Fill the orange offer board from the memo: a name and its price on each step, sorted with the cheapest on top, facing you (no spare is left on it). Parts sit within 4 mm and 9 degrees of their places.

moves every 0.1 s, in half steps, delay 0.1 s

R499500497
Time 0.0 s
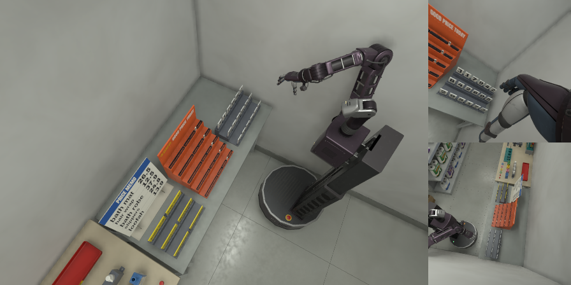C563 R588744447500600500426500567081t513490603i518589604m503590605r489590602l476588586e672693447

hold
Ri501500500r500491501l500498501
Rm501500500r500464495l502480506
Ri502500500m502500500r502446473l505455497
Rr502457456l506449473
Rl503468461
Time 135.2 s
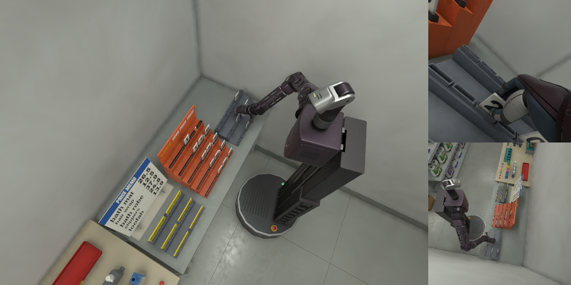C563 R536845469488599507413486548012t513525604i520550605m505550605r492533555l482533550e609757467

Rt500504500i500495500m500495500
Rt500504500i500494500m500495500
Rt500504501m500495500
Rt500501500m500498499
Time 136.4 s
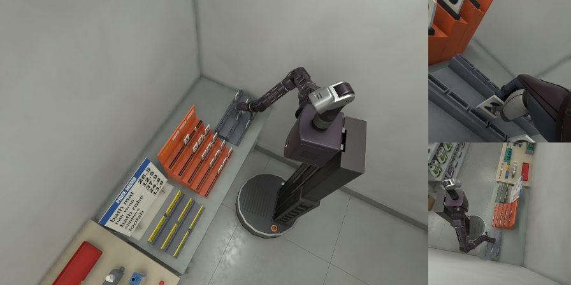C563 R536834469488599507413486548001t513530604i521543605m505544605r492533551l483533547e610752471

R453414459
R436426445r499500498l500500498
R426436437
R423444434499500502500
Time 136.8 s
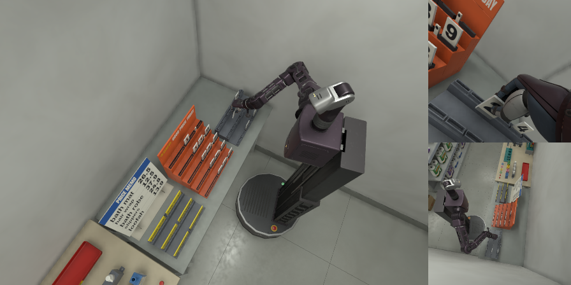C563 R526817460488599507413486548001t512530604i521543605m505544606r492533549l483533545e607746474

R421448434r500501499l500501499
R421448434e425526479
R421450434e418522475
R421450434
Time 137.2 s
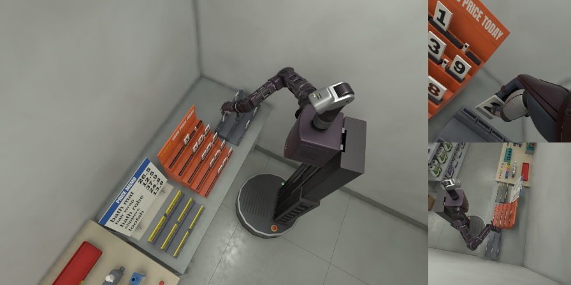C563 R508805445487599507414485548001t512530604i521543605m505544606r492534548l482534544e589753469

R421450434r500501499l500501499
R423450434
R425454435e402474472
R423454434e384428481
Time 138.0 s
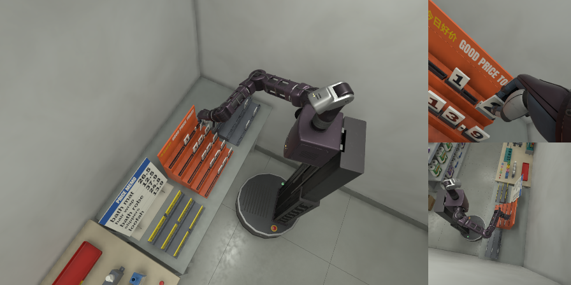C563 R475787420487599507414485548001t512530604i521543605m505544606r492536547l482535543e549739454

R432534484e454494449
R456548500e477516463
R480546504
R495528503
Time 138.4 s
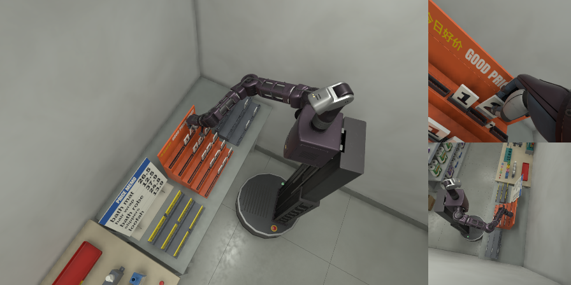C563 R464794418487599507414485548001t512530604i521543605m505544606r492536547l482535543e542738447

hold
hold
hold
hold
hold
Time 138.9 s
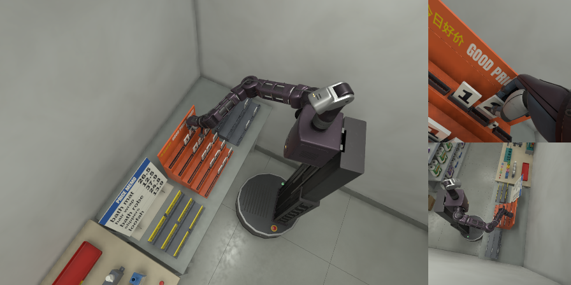C563 R464796418486599507414485548001t512530604i521543605m505544606r492536547l482535543e542740445

R503500497
hold
R503498497
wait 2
Rt502509497m500495497
R501500496503504497500
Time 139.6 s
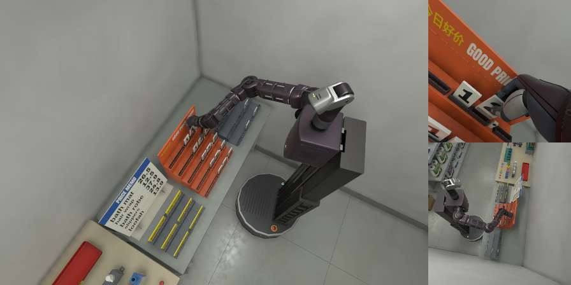C563 R464796418486599507414485548001t513530604i521543605m505544606r492536547l482535543e543740446

R497502497505510491500
R495504496506512489500
R495506496
R499510497
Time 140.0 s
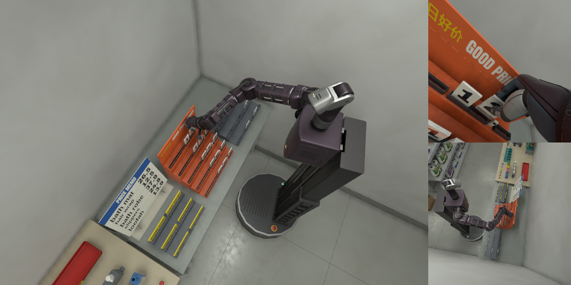C563 R463797418492599510416488553001t513530604i521543605m506543605r492536547l482535543e540740442

R503512499
R503510497500500500500
R503510497
R501512496
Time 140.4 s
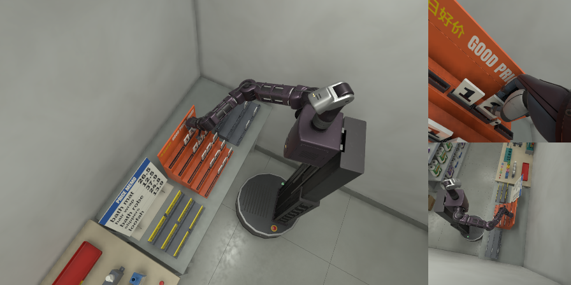C563 R463800418492599510416488553001t513530604i521543605m506543605r492536547l482535543e540741441

R501512498
R501510498
R503510499
R503510497
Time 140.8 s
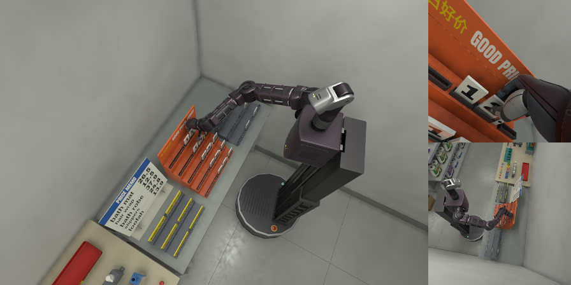C563 R463802418492599510416488553001t513530604i521543605m506543605r492536547l482535543e540743440

R501508496
hold
hold
Rt502508498m499496499
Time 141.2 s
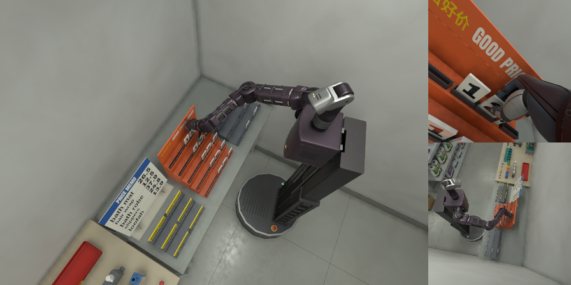C563 R463804418492599510416488553001t513530604i521543605m506543605r492536547l482535543e540743439

R501498498t501504499i499498499m500498499
R501496498t500499500i500501500m500501500
R503492497t500498500i500503500m500503500
R503476497t500496500i500505500m500505500
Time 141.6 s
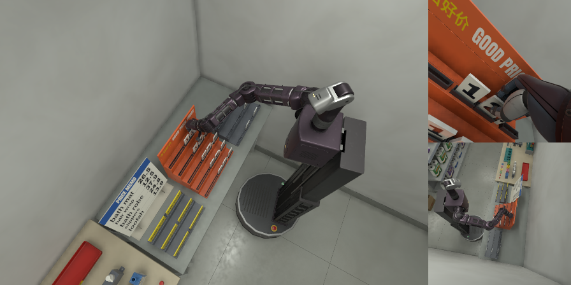C563 R463803418492599510416488553003t513528604i521544605m506545605r492536547l482535543e540743439

R508458494t500488500i500514501m500514500r500499502l500499501
R531452489t500491500i500513500r500499505l500498505e505470529
R559462488t500496500r500499504l500499504e514472540
R581496504m499503500e533490553
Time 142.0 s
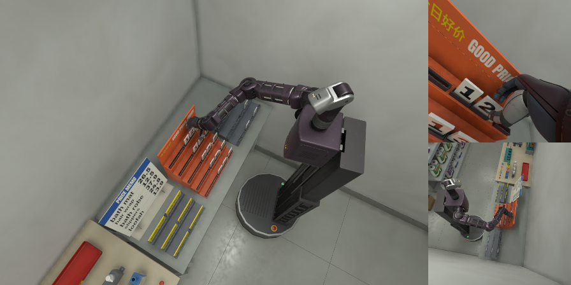C563 R469795417492599510416488553026t513519604i521557605m506558605r492534551l482533546e542738445

R593528525r500500502l500500501e551512557
R595546538l500500501e563520559
R594550542498498499500i499500500l500500501e568520556
R591550543r500500502l500500501e571520553
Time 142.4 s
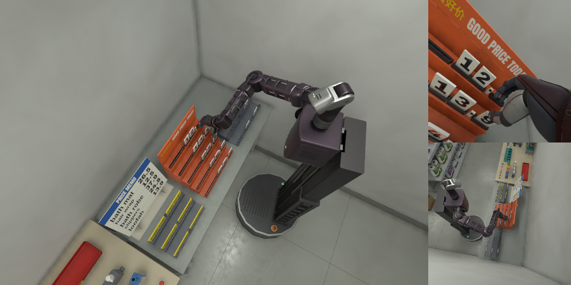C563 R485801423492599510416488553026t513520604i520558605m505559605r492534552l482533548e550740454

R590550545499498502500r500499503l501499502e574516550
R590550545499498502500
R589550544497498501500
R590550547497498501500l500500501
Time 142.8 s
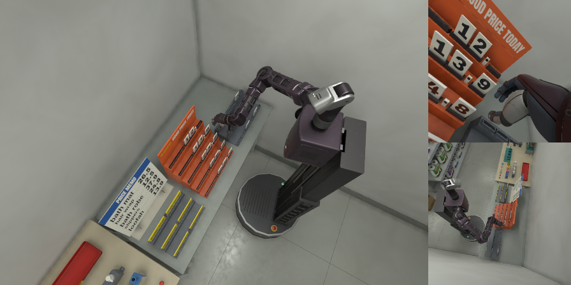C563 R506813434490599509415487551026t513520604i520558605m505559605r492533555l482532550e569745467

R590550547499496502500
R590550547e573500526
R587550544499498502500e568496523
R588550546
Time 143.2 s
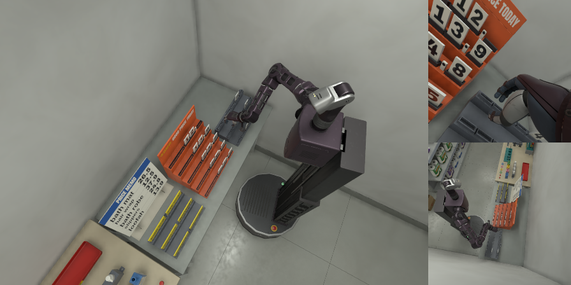C563 R524823444489599508414486549026t513520604i520558605m505559605r492533555l482533550e585745472

R590550547500498500500
R590550547500498500500
R586552545497498501500
R582552544
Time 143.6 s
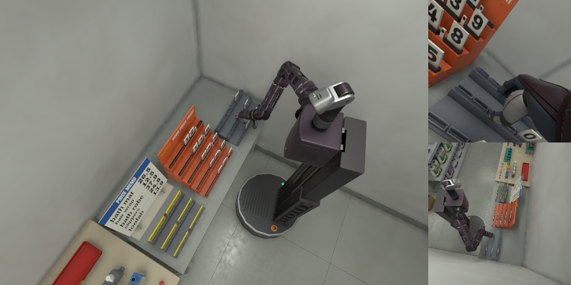C563 R541833452488599507414486549026t513520604i520558605m505559605r492533555l482533550e595745474

R575552540
R547548522e509516492
R518542508
R500526500
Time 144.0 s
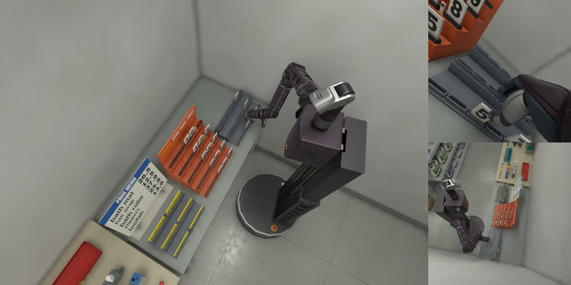C563 R553843459488599506414486548026t513520604i520558605m505559605r492533555l482533550e603746474

hold
hold
hold
hold
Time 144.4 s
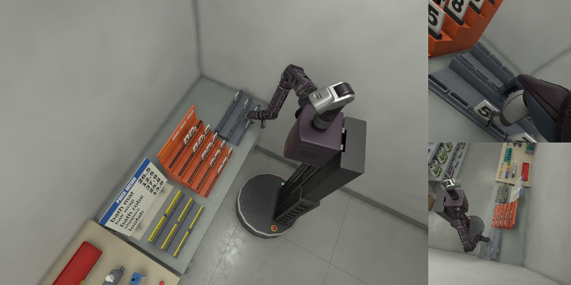C563 R553845459488599506414486548026t513520604i520558605m505559605r492533555l482533550e601748473

hold
R496500499
hold
hold
hold
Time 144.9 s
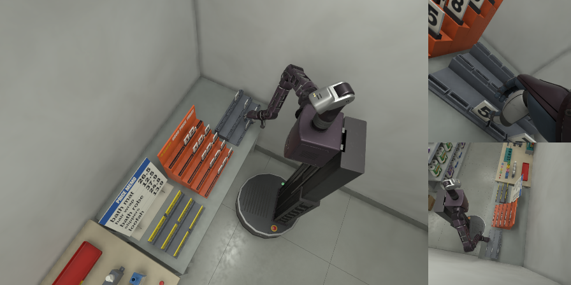C563 R553846459488599506414486548026t513520604i520558605m505559605r492533555l482533550e601748473

R498514499502498501500t500505500i500495500m500495500
R498532499
R498542499i500495500m500495500
R498540499t500504500i500495500m500495500
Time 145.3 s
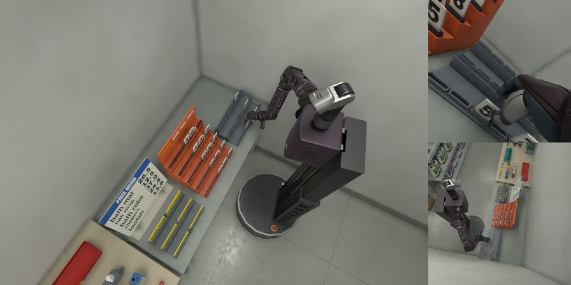C563 R553849460488599507413486548019t513523604i520555605m505555605r492533555l482533550e600751472

R500526500t500504500i500495500m500495500
Rt500504500i500495500m500495500
R501502498t500504500i500495500m500494500
Rt500504500i500495500m500494500
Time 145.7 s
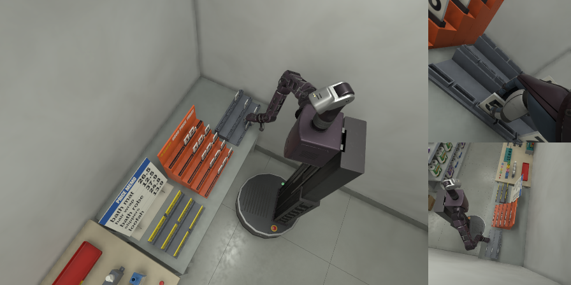C563 R553854460488599507413486548009t513528604i520549605m505550606r492533555l482533550e599755469

Rt500504500i500494500m500494500
Rt500502500i500496500m500497499
Rt500505498i499498498m500498498l500500499
Rt501510496i499497497m500496497r500500498l501500498
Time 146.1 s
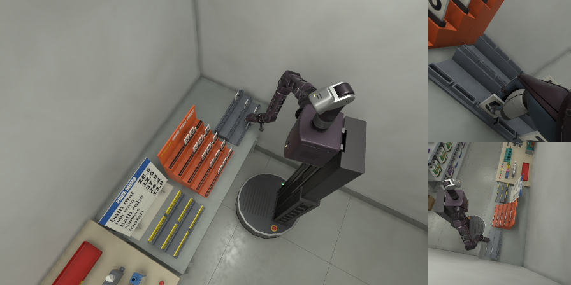C563 R553854460488599507413486548002t513530605i520545606m505545606r492533555l482533550e599755469

Rm500497498
R499496497t501510497i499496499m500495498r500500497l501500498
R499480497t500509498i499495499m499495498l500500498
R499456497r500500498l500500498
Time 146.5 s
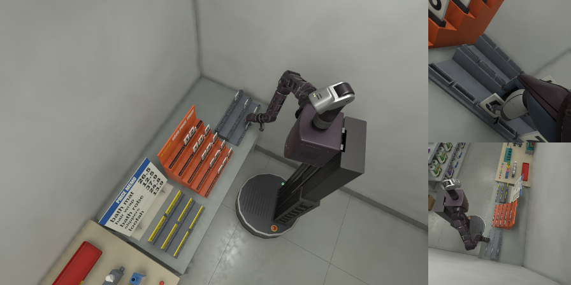C563 R553854460488599507413486548001t513532604i520545605m506545605r492533553l483533548e599755469

R501428498r500500498l500500498e518446529
R497408497e523434533
R482400492t501509497r500500498l500501498e522436528
R463402484e514446521
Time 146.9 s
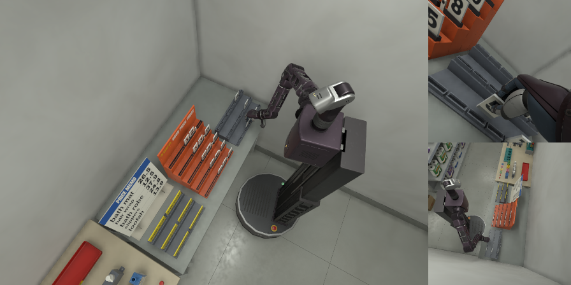C563 R552841460488599507413486548001t513531605i520545606m505545606r492533551l482533546e602745474

R444410477r499500498l500501498
R431420473
R420432467
R415438465r500501499l500501499
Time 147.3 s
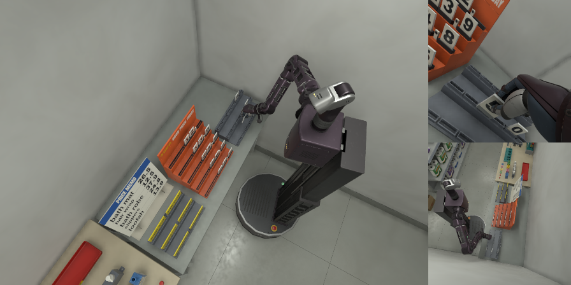C563 R543823456488599507413486548001t513531605i520545606m505545606r492533549l482534544e603737478

R411444464
R409448463501500503500e431500492
R410450462
R410450462r500501499
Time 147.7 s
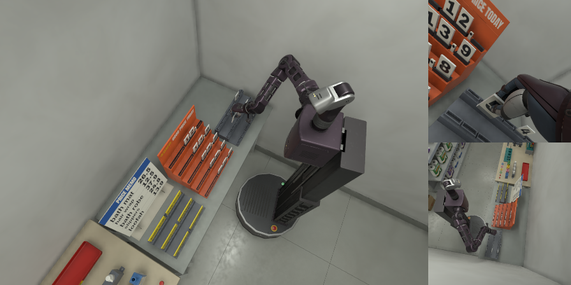C563 R524811449487599507413485548001t513531605i520545606m505545606r492534548l482535543e591737477

R410448462
R409450463
R407450463e422486474
R409452463r500501500e422486468
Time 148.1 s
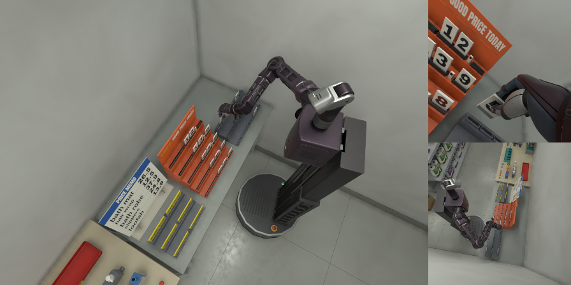C563 R506800441487599507413485548001t513531605i520545606m505545606r492535547l482535543e576736473

R406454465501500503500e425484465
R405462468
R410484480
R420508494
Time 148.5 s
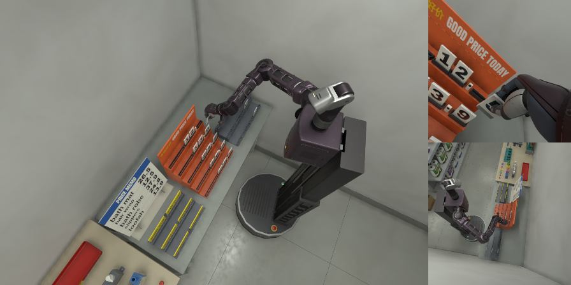C563 R486792435486599508413484547001t513531605i520545606m505545606r492536547l482535543e560733466

R446526503
R475530506
R494522504
hold
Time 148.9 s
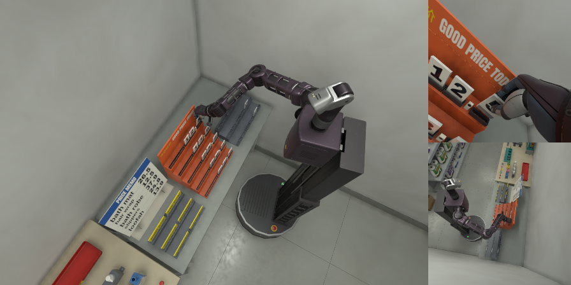C563 R474795435486599508413484548001t513531605i520545606m505545606r492536547l482535543e553736459

hold
R501500496
hold
hold
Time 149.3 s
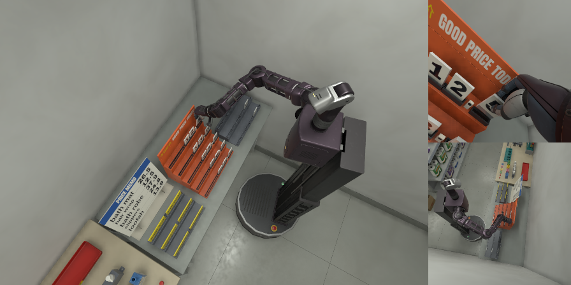C563 R474797435486599508413484547001t513531605i520545606m505545606r492536547l482535543e553737459

hold
R503498497
hold
R503498497
hold
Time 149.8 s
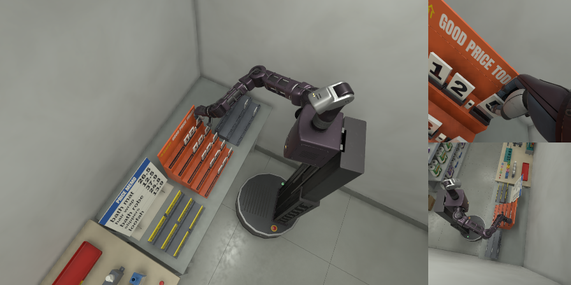C563 R474797435486599508413484547001t513531605i520545606m505545606r492536547l482535543e553737459

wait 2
R500500500499500496500
R495500503496498486500
R495502503497496484500
R496506501e492488497
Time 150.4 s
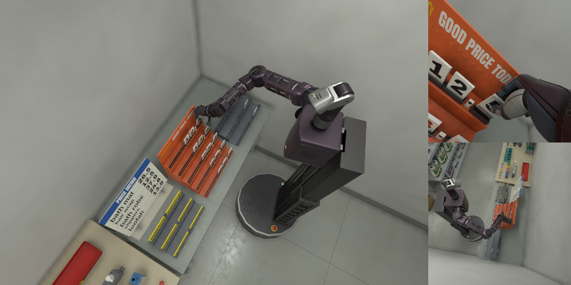C563 R474797435490599507413488547001t513531605i520545606m505545606r492536547l482535543e552736459

R500512500
R503510499
R503510497
R503510497
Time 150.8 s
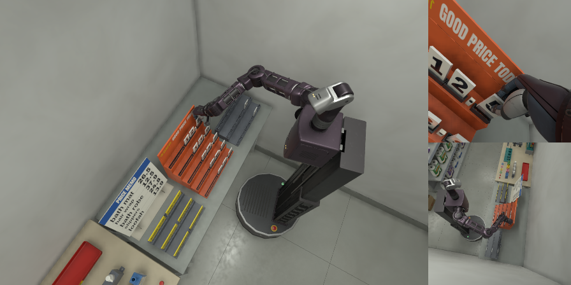C563 R473799436494600506412492546001t513531605i520545606m505545606r492536547l482535543e551735458

R501512498
R501512498
R501510496
R501510496
